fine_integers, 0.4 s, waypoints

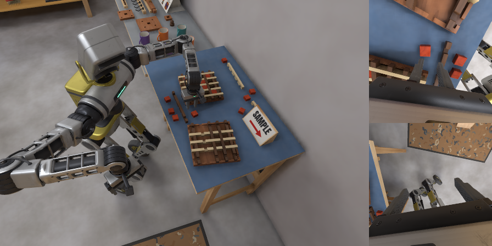R 314 -345 192, 0 0 -100, -50 -86 0, 110. L 403 175 77, 0 0 -100, -79 -62 0, 32. Base. Camera 577 -536 983, -16 54 -83, 94 33 3
31417,-34469,19163,-30317,8180,62,11000,40290,17455,7745,28244,-13716,-41,3228,0,0,0

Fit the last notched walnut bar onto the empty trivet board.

31414,-34469,19162,-30316,8178,63,11000,34126,18051,5657,28460,-13288,-14,3228,-45,4,2
